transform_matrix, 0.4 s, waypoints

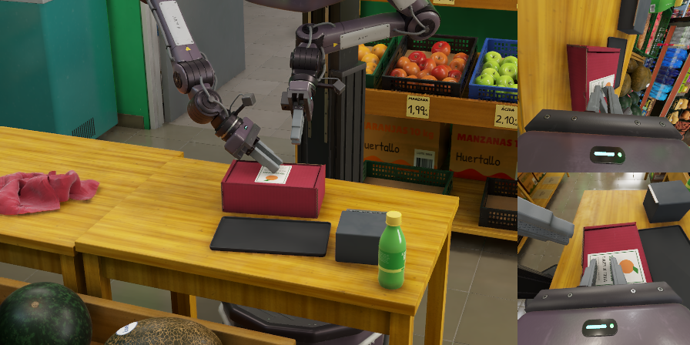R 363 214 90, -40 65 -64, 85 52 0, 24. L 294 220 136, 65 40 -64, 55 34 77, 12. Camera 1701 1429 909, -66 -62 -42, -68 73 -2
right matrix: -0.336 0.853 -0.400 0.363 0.550 0.522 0.652 0.214 0.765 -0.001 -0.644 0.090; gripper: 0.024
left matrix: -0.523 0.546 0.655 0.294 0.852 0.340 0.398 0.220 -0.005 0.766 -0.643 0.136; gripper: 0.012

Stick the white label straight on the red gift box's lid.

right matrix: -0.336 0.852 -0.401 0.363 0.552 0.523 0.649 0.214 0.763 -0.004 -0.646 0.084
left matrix: -0.524 0.546 0.654 0.294 0.852 0.340 0.398 0.219 -0.005 0.766 -0.643 0.136
